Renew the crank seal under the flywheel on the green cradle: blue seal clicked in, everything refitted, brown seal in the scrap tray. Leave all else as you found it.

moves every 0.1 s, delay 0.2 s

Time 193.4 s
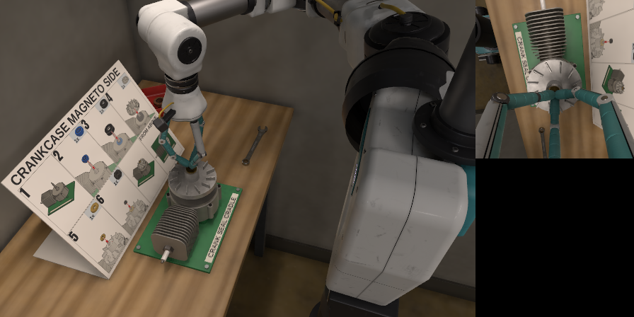C546 R473662404499600500463500593001t500494698i506503698m493504698e536590465

R501501498500574500500
R501501498500574500500e503501500
R501501497500574500500
R501501497500575500500
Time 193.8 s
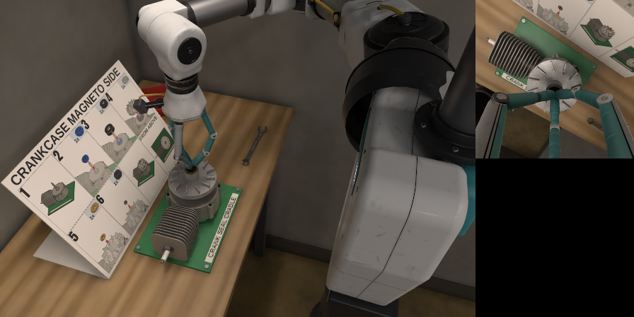C546 R473663404500600500547500588001t500494698i506503698m493504698e536591465

R501501497500575500500
R500501497500575500500
R500501497500574500500e504503501
R500501497500574500500
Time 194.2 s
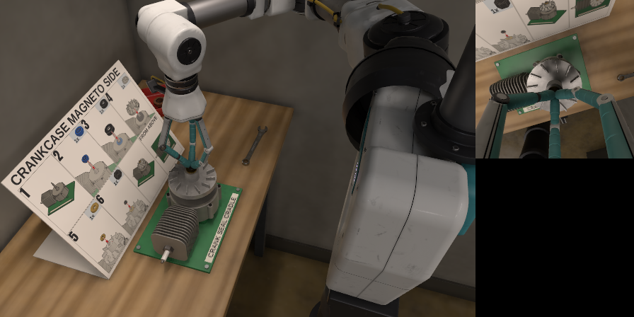C546 R473663404500600501598500521001t500494698i506504698m493504698e536592464

R500501498500574500500
R500501498500574500500
R500501498500574500500e505501501
R500501498500575500500
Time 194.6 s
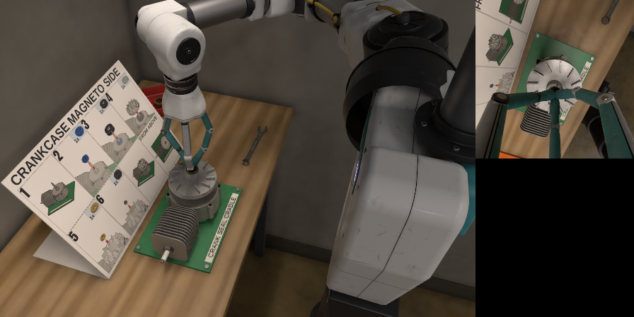C546 R473663404501600500572500431001t500494698i506503698m493504698e536593464

R500501498500575500500
R500501498500575500500
R500501498500569500500
R500501498500548500500
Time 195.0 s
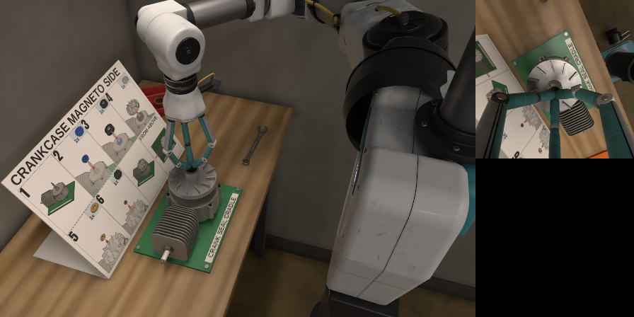C546 R473663404501600500503500400001t500494698i506503698m493504698e536594464

hold
hold
hold
hold
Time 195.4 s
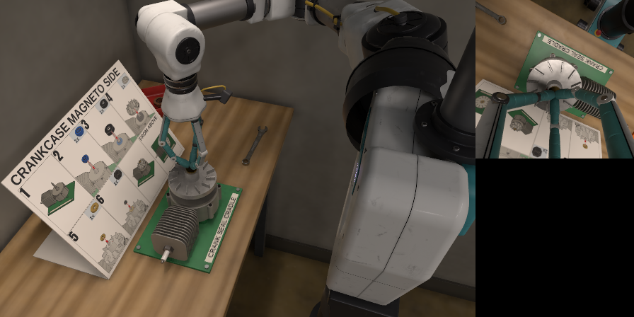C546 R473663404501600500463500407001t500494698i506503698m493504698e536595464

R500499499500500500500
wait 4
Rt500507497i489494495m511494495
R500500498t500502499i495498498m505497498
R500501498500501501500t500495501i503502500m497502500
Rt500492502i507504502m494504502
Rt500491502i508505502m493505502
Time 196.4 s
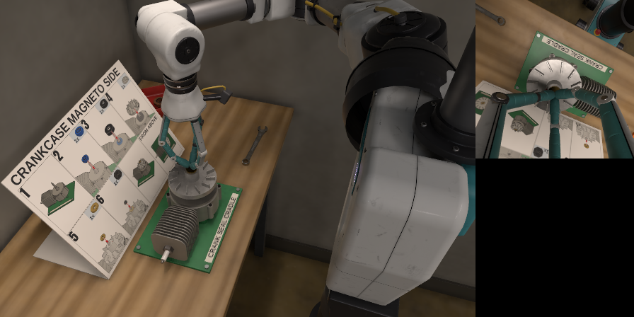C546 R473663403501600499463500407001t500493698i506503698m494503698e536595464

Rt500490502m495503501
Rt500491502i502501500
Rt500499501
R502498498501489500500t500502500i499500500
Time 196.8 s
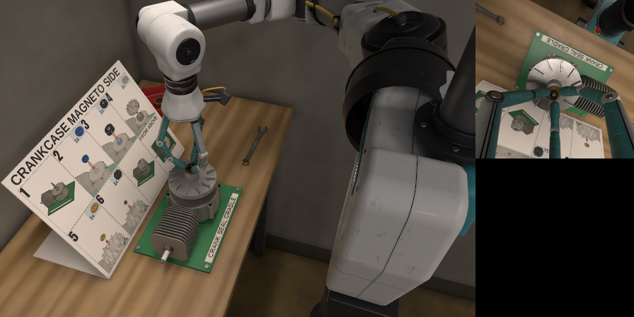C546 R472663404500600499462499407020t500482700i514508700m487508699e537595464

R501498498501466500500m500499500
R501499499500445500500t500502499
R500499499500433500500
R501499499500428500500
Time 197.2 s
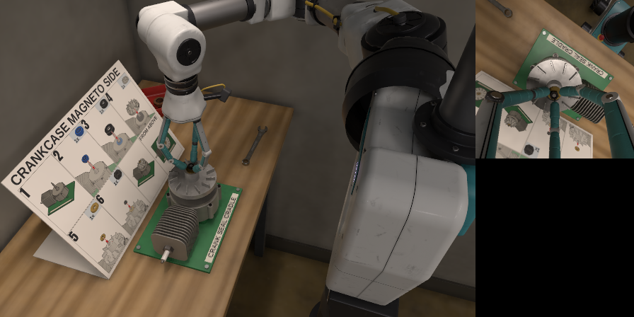C546 R473663404500600500503500400018t500485699i513508700m487507699e536595464

R501499498500427500500e502494501
R501499498500427500500
R500499498500427500500
R501499499500427500500
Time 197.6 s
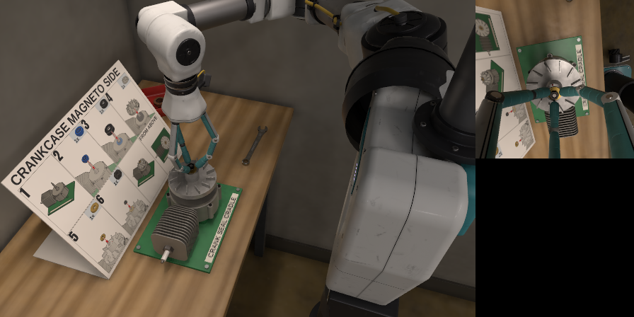C546 R473663403501600500571499430017t500485699i513508700m487507699e536594464

R500498499500426501500
R501498499500426501500
R501499499500427501500e504493501
R501499498501427500500
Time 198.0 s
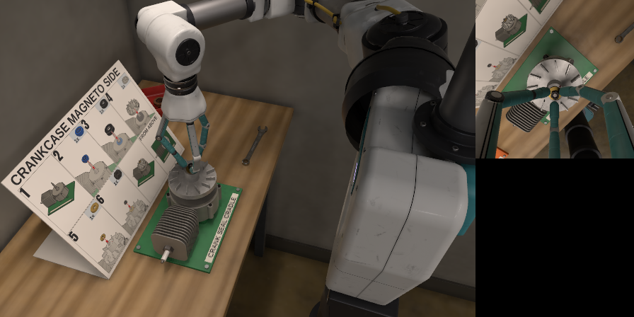C546 R473663404500600500600500510017t500485699i513508700m487507699e536593464

R500499498500427500500
R500499498500427500500
R501499499500427500500
R501499499500427500500
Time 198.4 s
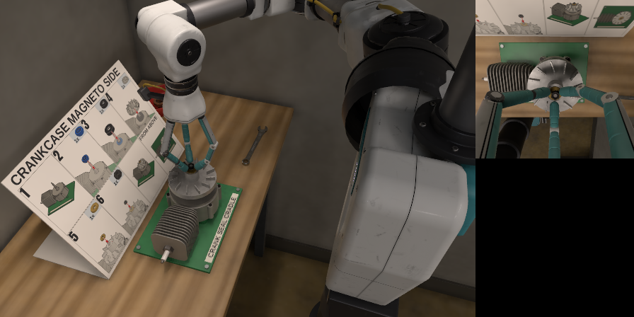C546 R473663403500600500557500582017t500485699i513508700m487507699e536592464

R501499499500427500500
R500499499500427500500e505495502
R500499499500426500500
R500499499500426500500
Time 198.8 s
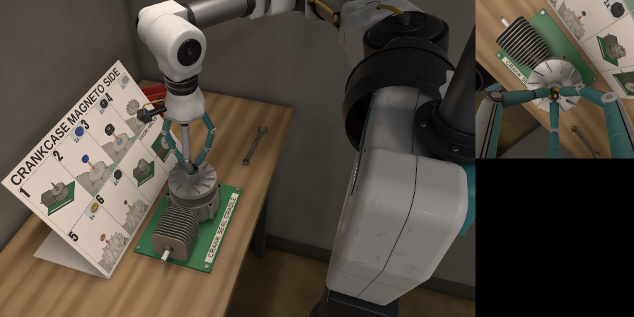C546 R473663404500600500474500597017t500485699i513508700m487507699e536591465

R501499498500427500500
R501499498500427500500t500504500i495497500m504498500
R501499498500427500500
R501499498500437500500t500504500i495497500m504498500e503495501
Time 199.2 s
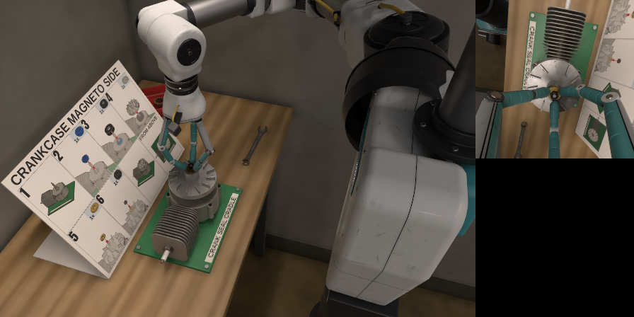C546 R473663404500600500409500542016t500486699i512507700m487507699e536590465

R500499498500460500500t500501500i497498499m503499499
R500499499t500506498i492495496m509496496
Rt500510496i487491494m514493494
R501499499500510500500t500512495i486491493m515492494
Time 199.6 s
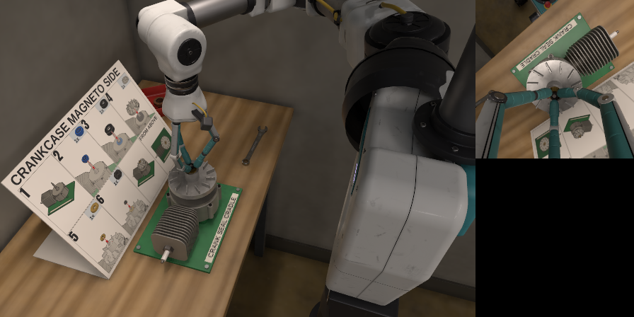C546 R473663403500600500401500487008t500489699i508505699m490505699e536589465

R501499499500534500500t500507497i492494496m508496497
R501501499500555500500t500502500i495497498
R501501498500568500500t500503499i493496497m507497498
R501501498500573500500t500504499i492495497m508496497
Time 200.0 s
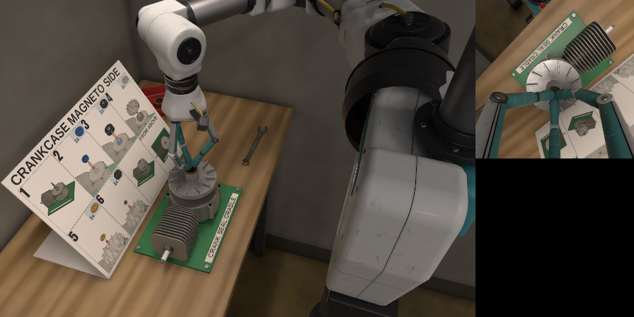C546 R472663404500600499402500517001t500493697i505503698m493503697e536589465

R501501498500574500500t500505498i490494496m510495496
R501501498500574500500t500506498i489494495m511494496e503502500
R501501498500574500500
R501501498500574500500
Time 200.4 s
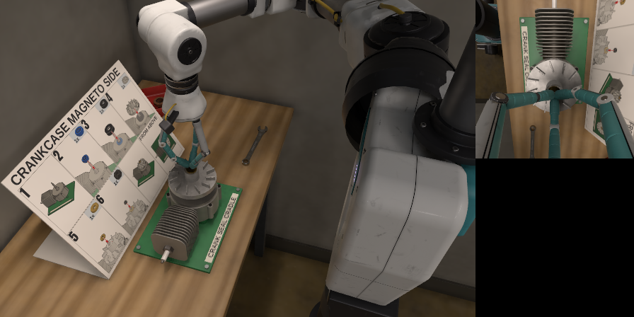C546 R472663404499600500449500586001t500493697i505503698m493504698e536591465

R501501497500574500500
R501501497500575500500e502501500
R501501497500575500500
R501501497500575500500
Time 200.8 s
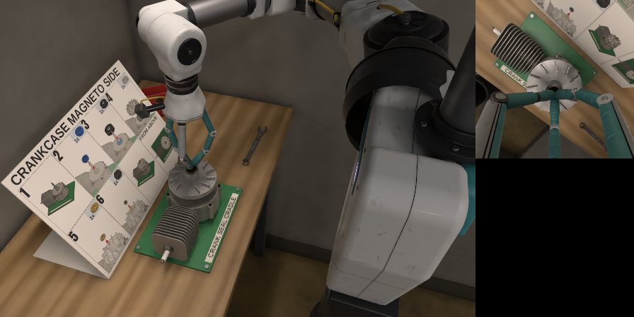C546 R473663404500600500533500594001t500494697i505504698m493504698e536592465

R501501497500574500500
R501501498500574500500
R500501498500574500500
R500501498500574500500e505502501
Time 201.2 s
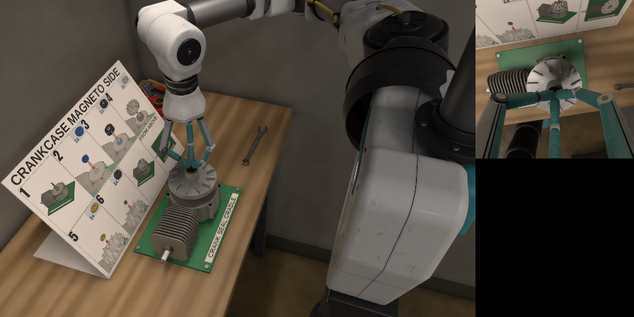C546 R473663404500600500593500536001t500494697i506504698m494504698e536593464

R500501498500574500500
R500501498500575500500
R500501498500575500500
R500501498500574500500
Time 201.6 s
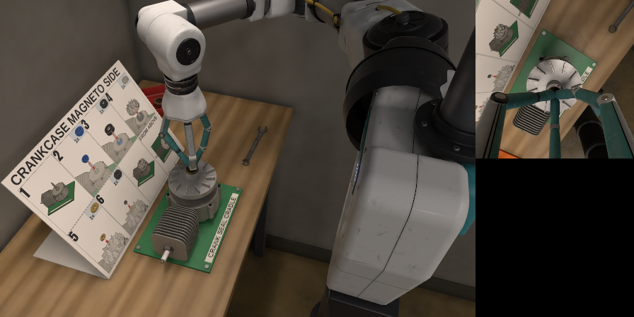C546 R473663404501600500581499442001t500494697i506503698m494504698e536594464

R500501498500574500500e505501501
R500501498500574500500
R500501498500575500500
R500501498500564500500
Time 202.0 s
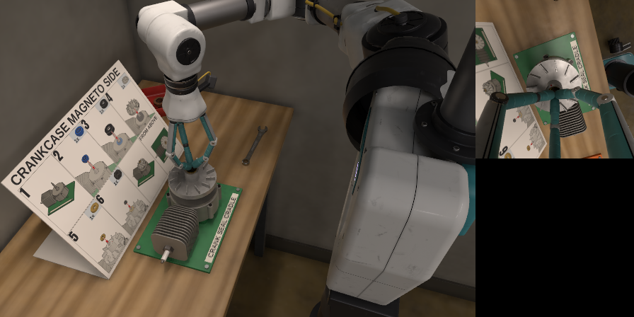C546 R473663404500600500519500402001t500493697i506503698m494504698e536595464

R500501499500541500500
hold
hold
hold
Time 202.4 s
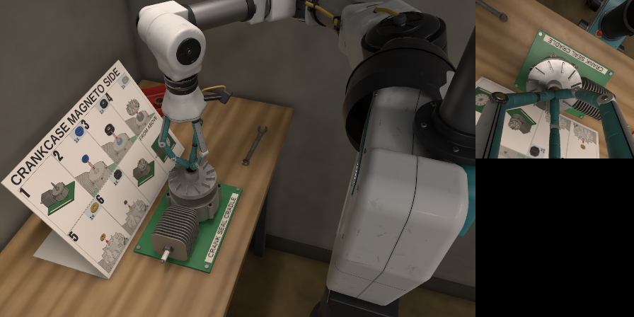C546 R473663403500600499463500407001t500493697i506503698m494503698e537596464

hold
R500499499500500500500
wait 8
Rt500505498i490494496m509495496
R501500499t500500499i496498499m503498499
Rt500494502i504503501m496502501
Rt500492503i507504502m493504502
Ri508505502m492505502
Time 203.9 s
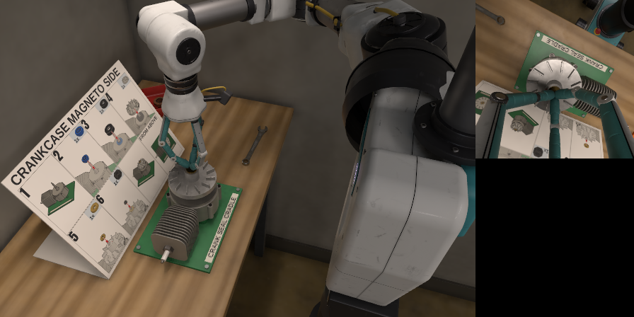C546 R473663403500600499463499407001t500493697i506503698m494503698e537596464

Rt500496501i507504501
R500500498500488500500t500499500i502501500m499501500
R500499498501464500500i499500500
R500499498501443500500
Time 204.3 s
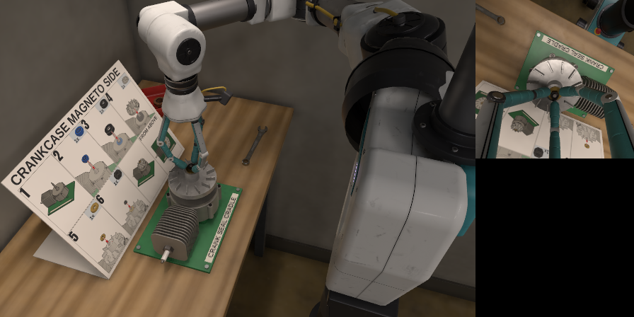C546 R473663404500600499463499407019t500485700i514508700m486508700e537596464

R501499498500432500500
R501499498500428500500
R501499498500427500500e503493502
R501499498500427500500
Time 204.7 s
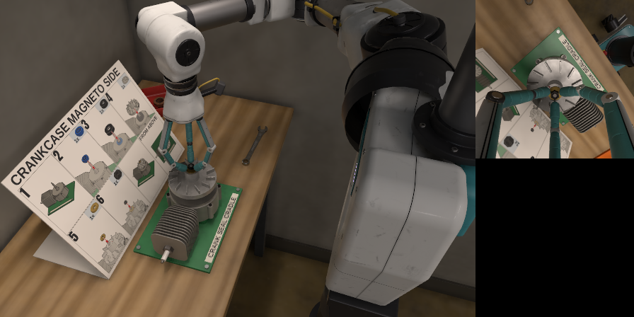C546 R473663404501600500537500407018t500485700i513508700m487508699e536595464

R500498498500427500500
R501499499500427500500
R501499499500427501500
R501499499500427501500
